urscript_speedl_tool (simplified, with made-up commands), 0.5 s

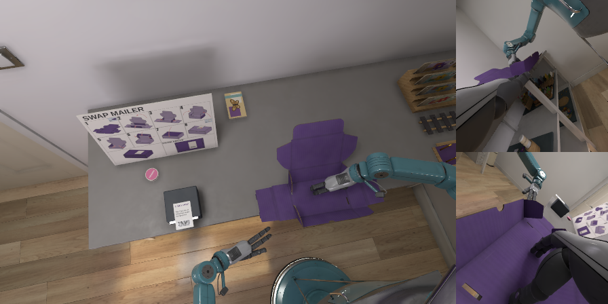R 383 996 233, -1 100 1, -98 -1 -18, 84, tips 16 -3 124, 21 96 126, 3 96 125. L 83 1065 31, 37 90 25, -75 44 -49, 29, tips 55 -104 74, 27 -143 97, 4 -154 102. Base. Camera 1812, 0 93 36, 100 0 0

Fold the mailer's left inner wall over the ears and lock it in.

right: speedl(in_tool([0.000, 0.000, 0.000, 0.00, 0.00, 0.00]), a=5)
right: rq_move(37)
right: set_thumb([0.000, 0.000, 0.000])
right: set_index([0.000, 0.000, 0.000])
right: set_middle([0.000, 0.000, 0.000])
left: speedl(in_tool([-0.046, -0.008, 0.070, 0.16, -0.08, -0.17]), a=5)
left: rq_move(177)
left: set_thumb([0.000, 0.000, 0.000])
left: set_index([0.000, 0.000, 0.000])
left: set_middle([0.000, 0.000, 0.000])
set_base([0.000, 0.000, 0.000])
